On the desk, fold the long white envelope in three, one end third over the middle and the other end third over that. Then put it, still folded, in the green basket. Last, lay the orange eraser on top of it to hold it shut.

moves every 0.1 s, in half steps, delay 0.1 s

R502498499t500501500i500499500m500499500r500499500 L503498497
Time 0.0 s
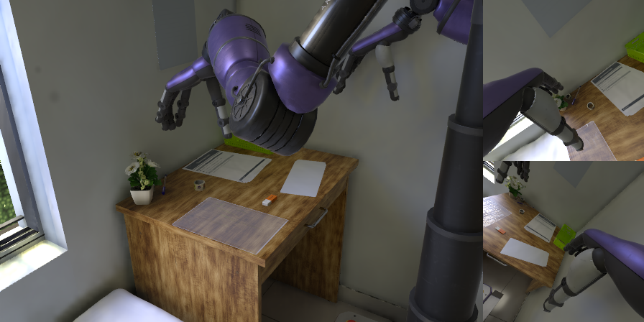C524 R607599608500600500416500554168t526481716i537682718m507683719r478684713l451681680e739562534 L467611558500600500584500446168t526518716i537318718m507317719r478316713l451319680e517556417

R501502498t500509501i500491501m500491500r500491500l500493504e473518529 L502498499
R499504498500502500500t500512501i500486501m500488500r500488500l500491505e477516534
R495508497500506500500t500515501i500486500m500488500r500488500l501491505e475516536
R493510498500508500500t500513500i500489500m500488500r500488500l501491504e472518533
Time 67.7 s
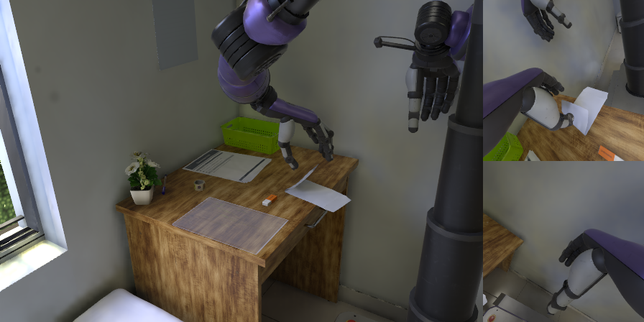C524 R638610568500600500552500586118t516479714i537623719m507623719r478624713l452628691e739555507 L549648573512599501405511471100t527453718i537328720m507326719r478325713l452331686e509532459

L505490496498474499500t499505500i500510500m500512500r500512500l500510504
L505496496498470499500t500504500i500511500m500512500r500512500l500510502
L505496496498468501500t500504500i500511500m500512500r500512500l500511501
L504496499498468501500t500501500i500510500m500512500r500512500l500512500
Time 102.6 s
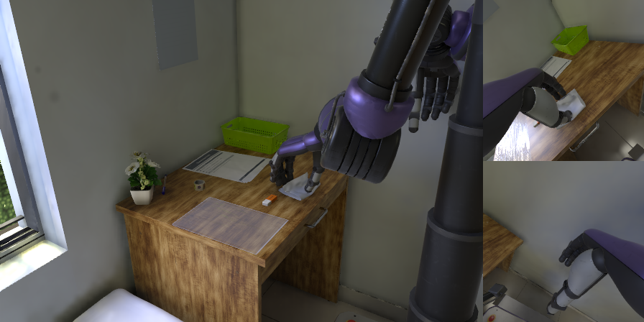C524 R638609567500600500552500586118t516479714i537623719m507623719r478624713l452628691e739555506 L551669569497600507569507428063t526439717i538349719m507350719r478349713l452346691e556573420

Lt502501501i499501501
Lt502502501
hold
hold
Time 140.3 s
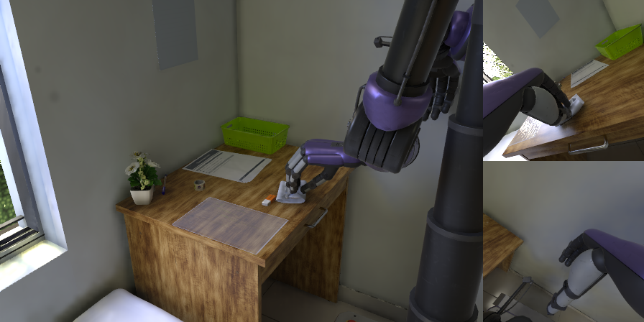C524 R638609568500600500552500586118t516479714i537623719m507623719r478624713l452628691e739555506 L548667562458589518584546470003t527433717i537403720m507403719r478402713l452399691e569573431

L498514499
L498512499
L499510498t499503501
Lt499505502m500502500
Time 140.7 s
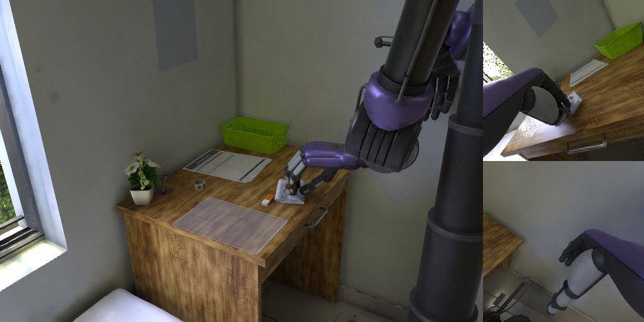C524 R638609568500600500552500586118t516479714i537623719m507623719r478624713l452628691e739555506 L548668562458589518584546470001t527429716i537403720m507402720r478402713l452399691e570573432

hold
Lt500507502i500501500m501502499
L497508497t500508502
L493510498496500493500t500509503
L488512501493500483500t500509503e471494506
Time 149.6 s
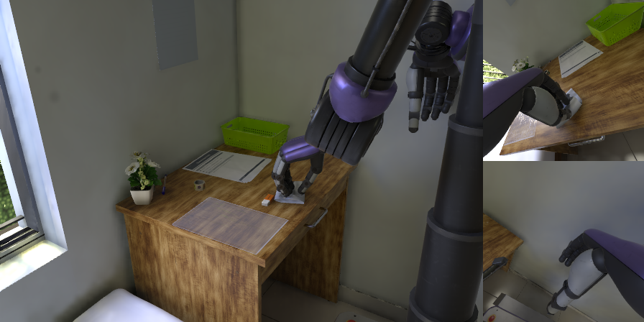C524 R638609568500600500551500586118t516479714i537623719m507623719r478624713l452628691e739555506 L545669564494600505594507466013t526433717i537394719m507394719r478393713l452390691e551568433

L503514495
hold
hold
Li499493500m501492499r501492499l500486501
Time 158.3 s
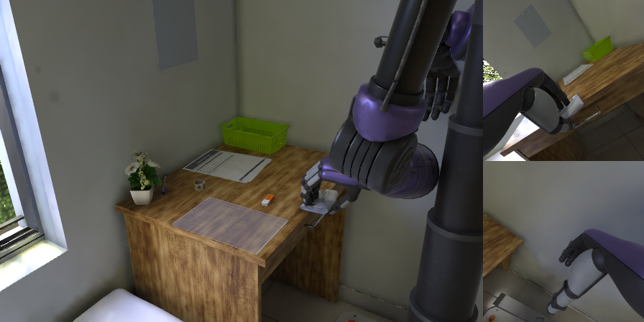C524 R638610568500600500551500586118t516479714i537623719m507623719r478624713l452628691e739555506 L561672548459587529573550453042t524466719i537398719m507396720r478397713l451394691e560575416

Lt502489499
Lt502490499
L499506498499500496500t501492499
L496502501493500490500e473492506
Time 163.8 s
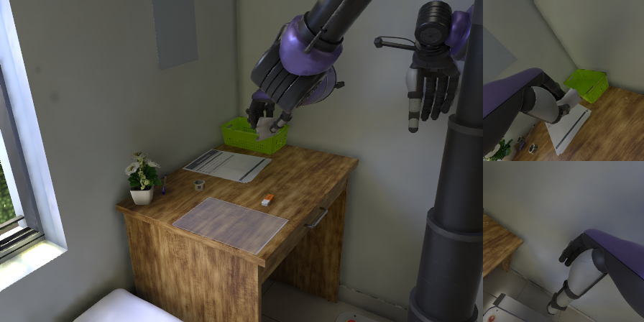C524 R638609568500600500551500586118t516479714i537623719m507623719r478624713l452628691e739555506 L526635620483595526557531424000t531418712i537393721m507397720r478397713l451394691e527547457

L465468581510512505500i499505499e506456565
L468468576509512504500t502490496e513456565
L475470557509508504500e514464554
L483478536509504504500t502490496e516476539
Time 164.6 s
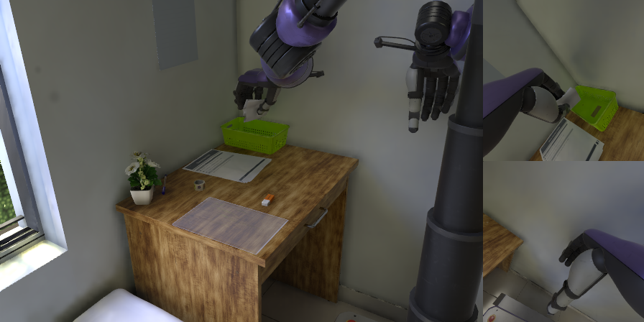C524 R638610568500600500551500586118t516479714i537623719m507623719r478624713l452628691e739555506 L516626644484593533546536419000t531416712i537391721m507397720r478397713l451394691e528535474

hold
hold
hold
R501504498 L501496498
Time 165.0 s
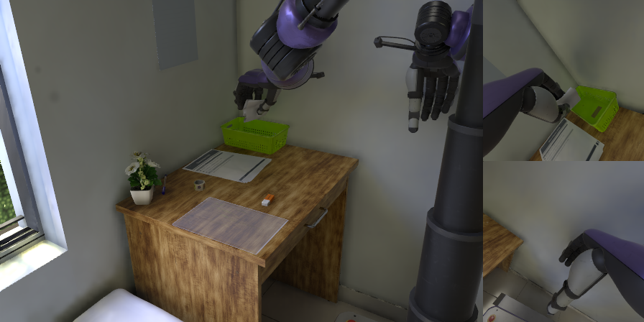C524 R638610568500600500552500586118t516479714i537623719m507623719r478624713l452628691e739555506 L516626644483593534546538420000t531416712i537391721m507397720r478397713l451394691e528536473

R502506499e468528511 Le507494517
R504508499e468534511
R504510499e467534510
R502514499e467534508 Le503500516
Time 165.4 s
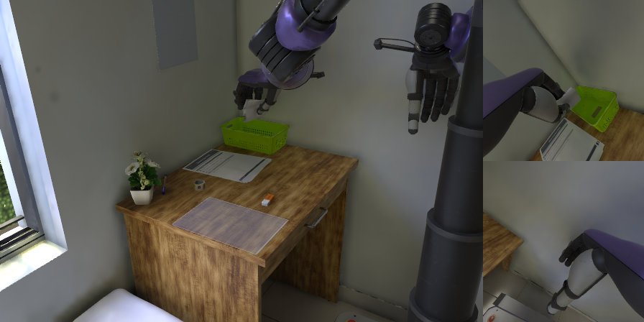C524 R638611568500600500552500586118t516479714i537623719m507623719r478624713l452628691e739556507 L515626644483593534546538420000t531416712i537391721m507396720r478397713l451394691e527537473

R501516498e466536506 Le501502516
R503518497e466540506 Le500504515
R504518499e467542508 Le498506515
R502522499e467544508 Le498508515
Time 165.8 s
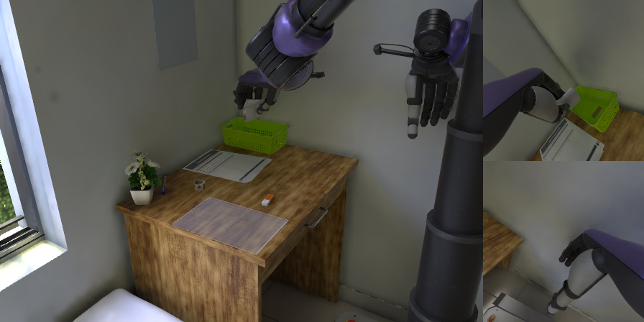C524 R638615568500600500552500586118t516479714i537623719m507623719r478624713l452628691e739560507 L515626644483593534546538420000t531416712i537391721m507396720r478397713l451394691e525540472

R502524499e466546506 Le496510514
R502526499e466548506 Le496510514
R503528497e467550508 Le494512514
R503530497e467552508 Le494512514
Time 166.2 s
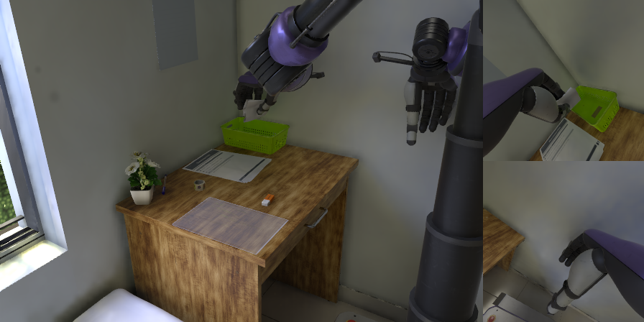C524 R638620568500600500552500586118t516479714i537623719m507623719r478624713l452628691e739565507 L515626643483592534546538420000t531416712i537391721m507396720r478397713l451394691e523544472

R502532499e467552508 Le492514515
R502532499e466554506 Le491514513
R502534499e466556506 Le491518513
R502536499e469558507 L502498499e491518513
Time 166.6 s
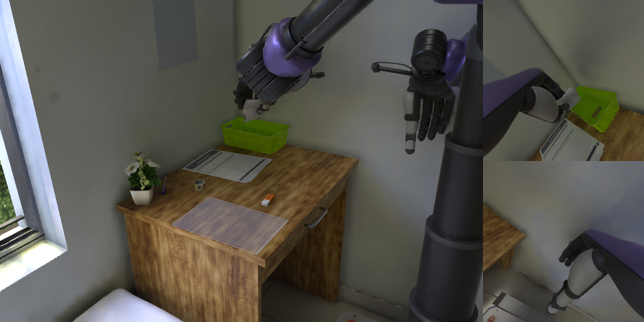C524 R638628568500600500551500586118t516479714i537623719m507623719r478624713l452628691e739572507 L516626644483592534546538420000t531416712i537391721m507396720r478397713l451394691e520549471

R504538499e469558507 Le489518514
R503540497e469560507 Le489518514
R501540498e468560505 Le489520514
R502542499e468560505 Le491520513
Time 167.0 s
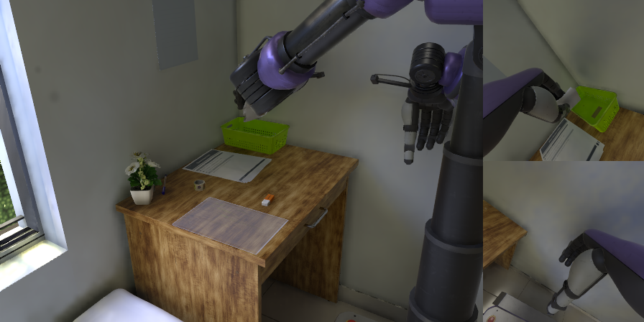C524 R638637567500600500551500586118t516479714i537623719m507623719r478624713l452628691e739581507 L515626644483592534546538420000t531416712i537391721m507396720r478397713l451394691e516554471

R502542499e469560507 Le491520511
R502544499e471560506 Le491520511
R502544499e470558505 Le491520511
R503544497e470558505 Le491520513
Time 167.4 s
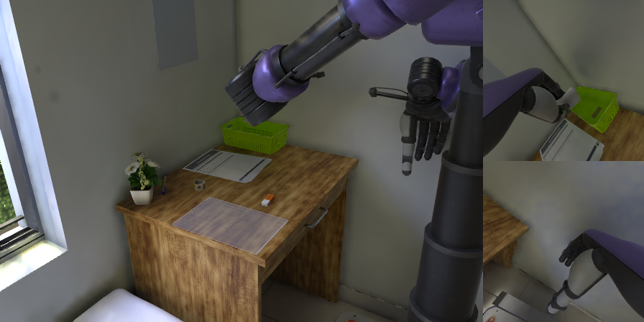C524 R638646568500600500551500586118t516479714i537623719m507623719r478624713l452628691e739590507 L516626644483592534546538420000t531416712i537391721m507396720r478397713l451394691e513560471

R503546497e473558506 Le491520511
R503544497e473558506 Le491520513
R502540499e471560506 Le491520511
R502540499e471560506 L502496499e491520513
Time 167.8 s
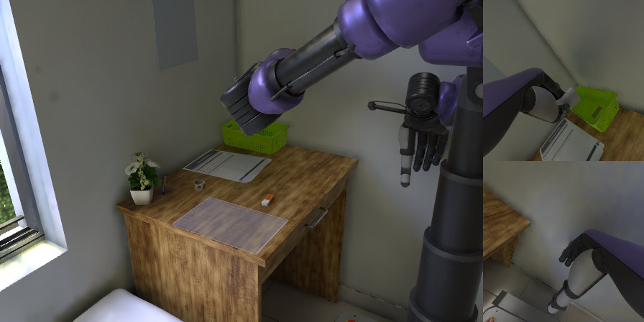C524 R638656567500600500551500586118t516479714i537623719m507623719r478624713l452628691e739599507 L516626644483592534546538420000t531416712i537391721m507396720r478397713l451394691e510566472

R502542499e470560505 Le491522513
R502542499e470560505 Le493522512
R501540498e473558506 Le493522512
R501540498e473556506 Le493520512
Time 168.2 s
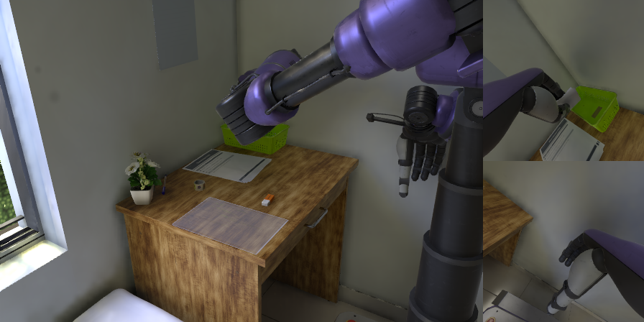C524 R638665568500600500552500586118t516479714i537623719m507623719r478624713l452628691e739608507 L515626644483592534546538420000t531416712i537391721m507396720r478397713l451394691e507572473

R504540499e472556504 Le493520512
R504540499e472558504 Le493522510
R502542499e473558506 Le493522510
R502540499e473558506 Le493522512
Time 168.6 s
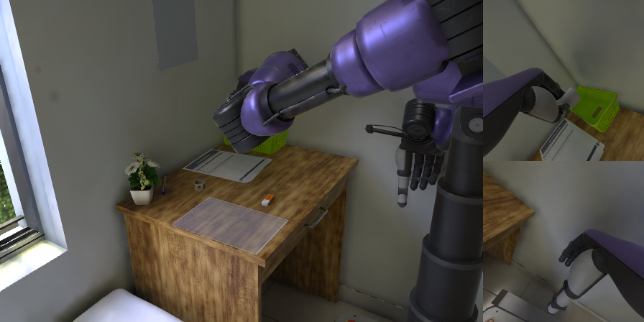C524 R638674568500600500552500586118t516479714i537623719m507623719r478624713l452628691e739616507 L516626644483592534546538420000t531416712i537391721m507396720r478397713l451394691e505578474

R502542499e473558506 Le493522512
R501540498e472558504 Le493522512
R501540498e472558504 Le493522512
R502538499e474558505 Le493524510
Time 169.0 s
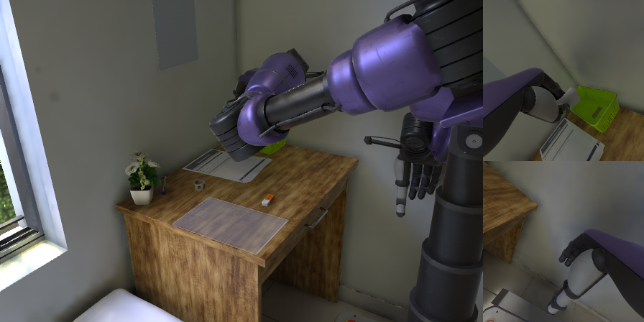C524 R638683567500600500551500586118t516479714i537623719m507623719r478624713l452628691e739626507 L515626644483593534546538420000t531416712i537391721m507396720r478397713l451394691e503583475

R502538499e474556505 Le493524510
R504538499e474556503 Le493522510
R504536499e474558503 L502500499e493524512
R502534499e473558506 Le493524512
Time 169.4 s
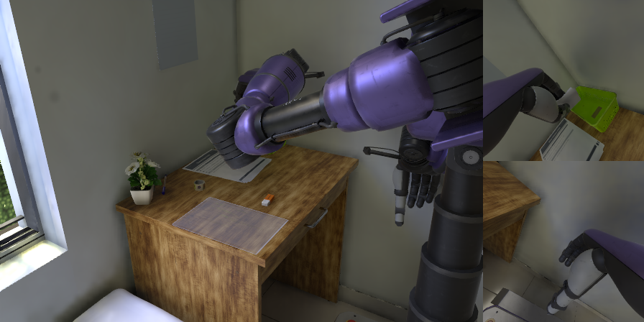C524 R638692567500600500551500586118t516479714i537623719m507623719r478624713l452628691e739634507 L515626644483592534546538420000t531416712i537391721m507396720r478397713l451394691e501588477

R502532499e473552506 Le495522510
R501532498e474546503 Le496518509
R501530498e474542503 Le496516509
R502528499e474542505 Le496516507
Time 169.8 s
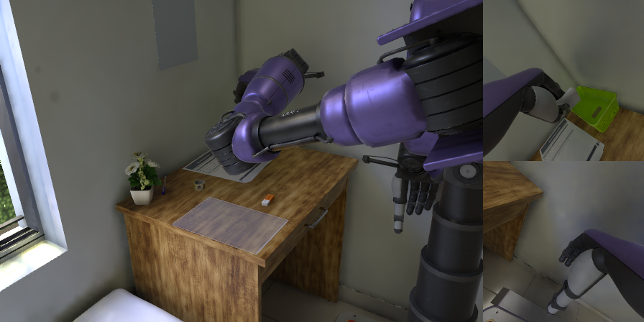C524 R638699567500600500551500586118t516479714i537623719m507623719r478624713l452628691e739642507 L515626644483592534546538420000t531416712i537391721m507396720r478397713l451394691e499593479

R502526499e476540505 Le498516507
R502524499e476538503 Le498516507
R501520498e476536503 Le498514507
R501518498e476534505 L503500497e499512504
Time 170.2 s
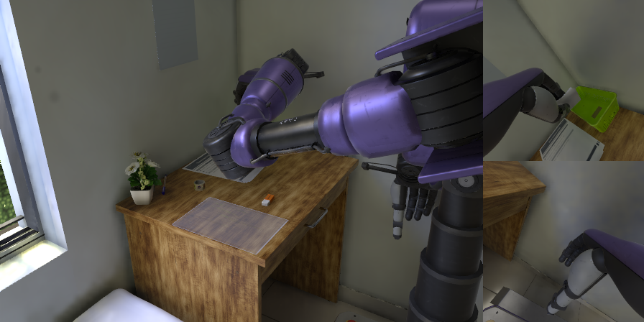C524 R638705568500600500551500586118t516479714i537623719m507623719r478624713l452628691e739648507 L515626644483593534546538420000t531416712i537391721m507396720r478397713l451394691e498597480

R502516499e476530505 Le499512504
R502516499e476528503
R502512499e476526503 L502500499
R502510499e476524505
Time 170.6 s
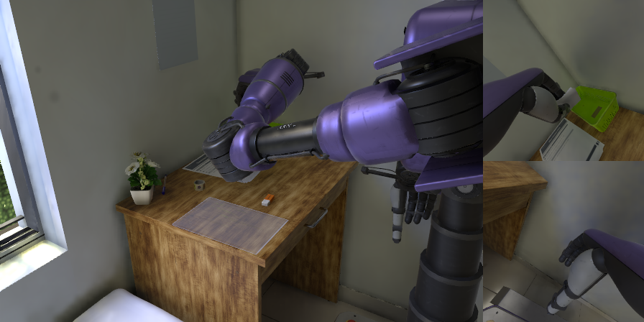C524 R638708567500600500551500586118t516479714i537623719m507623719r478624713l452628691e739651507 L516626644483593534546538420000t531416712i537391721m507396720r478397713l451394691e497599481

R502508499e476522505
Re476520503
hold
hold
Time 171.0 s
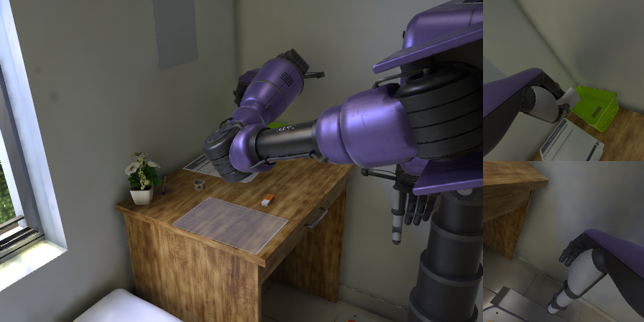C524 R638709568500600500552500586118t516479714i537623719m507623719r478624713l452628691e739653507 L516626644483593534546538420000t531416712i537391721m507396720r478397713l451394691e497600481

hold
R501504498 L501498498
R501508498
R502512499e476528505 Le499508504
R502516499e476536505 Le498514507
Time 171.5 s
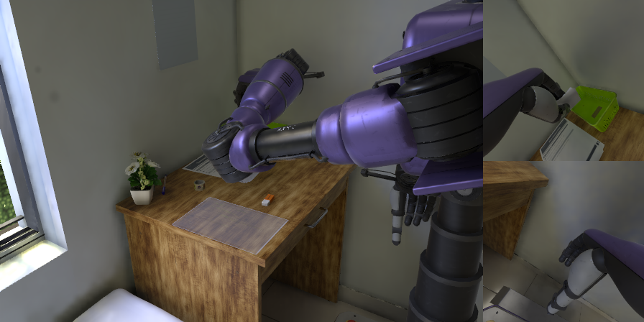C524 R638710567500600500551500586118t516479714i537623719m507623719r478624713l452628691e739653507 L515626644483593534546538420000t531416712i537391721m507396720r478397713l451394691e497600481

R502522499e476540505 L502500499e498516507
R502524499e476540505 Le496516507
R502530499e478542502 Le496518509
R502534499e478546502 Le496522509
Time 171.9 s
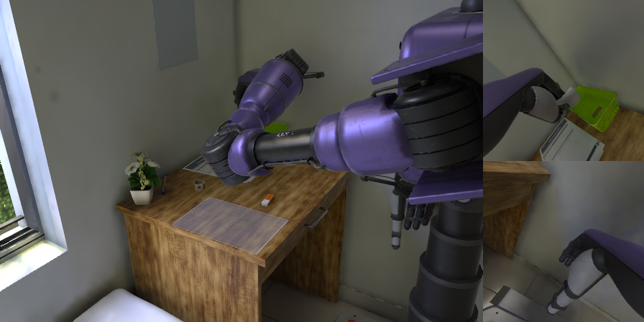C524 R638715567500600500552500586118t516479714i537623719m507623719r478624713l452628691e739658507 L515626644483593534546538420000t531416712i537391721m507396720r478397713l451394691e496603483

R501538498e478548502 Le495524512
R501538498500500500500e478552502 L504494499e495524512
R502540499e478552504 Le495524512
R502542499e478552504 Le495526512
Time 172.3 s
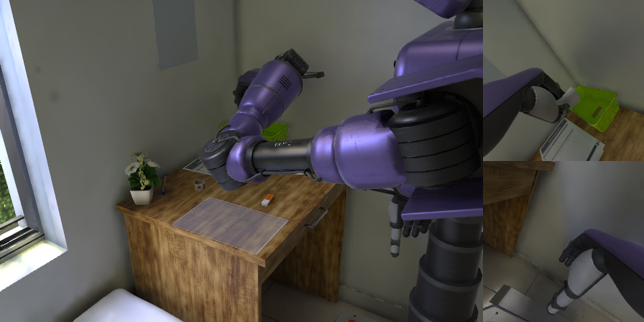C524 R638723567500600500552500586118t516479714i537623719m507623719r478624713l452628691e739665507 L515626644483593534546538420000t531416712i537391721m507396720r478397713l451394691e494607485

R502542499e480552502 L502498499e495526512
R502542499e480552502 Le495528512
R502542499e480552502 Le495528512
R502540499e480550502 Le495526512
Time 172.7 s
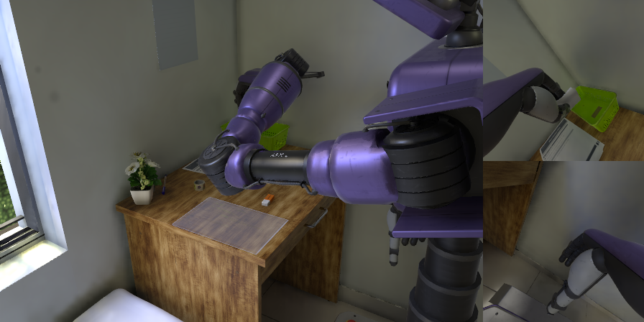C524 R638733567500600500552500586118t516479714i537623719m507623719r478624713l452628691e739673507 L516626643483593534546538420000t531416712i537391721m507396720r478397713l451394691e493612488

R501536498e480548502 Le495526512
R501534498e480544502 Le496524509
R502530499e480542504 L502500499e496522509
R500526500e480538504 Le496520507
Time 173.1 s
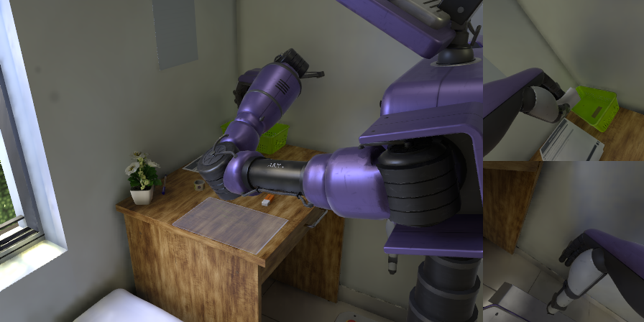C524 R638741567500600500552500586118t516479714i537623719m507623719r478624713l452628691e739680507 L515626643483593534546538420000t531416712i537391721m507396720r478397713l451394691e492617491

R500522500e480534502 Le497520505
R500518500e480528502 L504500499e499516504
R502512499e482524501 Le499514502
R502506499e482520501
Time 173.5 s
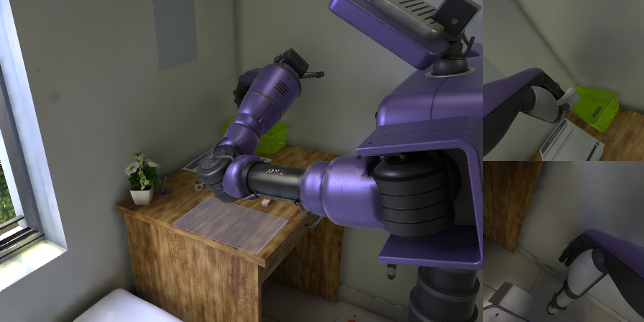C524 R638746567500600500552500586118t516479714i537623719m507623719r478624713l452628691e739684507 L516626644483593534546538420000t531416712i537391721m507396720r478397713l451394691e491620493

Re482516503
hold
hold
hold
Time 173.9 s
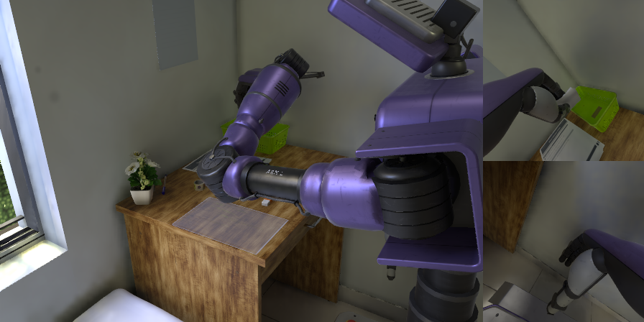C524 R638747568500600500552500586118t516479714i537623719m507623719r478624713l452628691e739685507 L516626644483593534546538420000t531416712i537391721m507396720r478397713l451394691e491620493

hold
hold
L499502517e497484503
L495506539501498502500e496458509
